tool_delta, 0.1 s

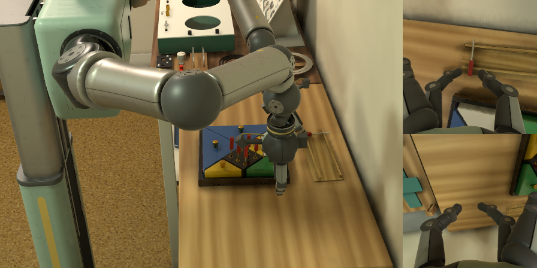R 136 882 1136, 0 100 9, 0 -9 100, 30, tips 0 -25 145, 23 102 130, 0 23 146, -23 103 129. L 240 989 1527, 52 85 11, 10 7 -99, 29, tips 0 24 145, 23 -103 129, 0 -23 147, -23 -102 129. Camera 1036, -2 55 84, 100 4 0

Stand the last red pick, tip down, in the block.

R500500500500500500501t500500500i500499500m500501500r500500500 L498500503500500500491t500495500i500500500m500505500r500500501
